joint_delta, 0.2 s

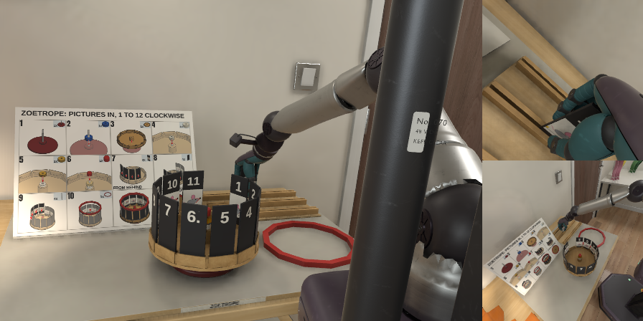R joints 1 61 31 64 -38 26 11, 730 217 64, 0 0 -100, 90 43 0, 17, tips 15 31 125, 21 63 126, 4 63 125, -12 64 121, -27 65 109. Torso joints 667. Base. Camera -407 314 460, 96 -7 -26, -5 -100 8

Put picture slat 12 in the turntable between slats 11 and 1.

R500500499500500499500488t500507500i500493500m500495500r500495500l500495500
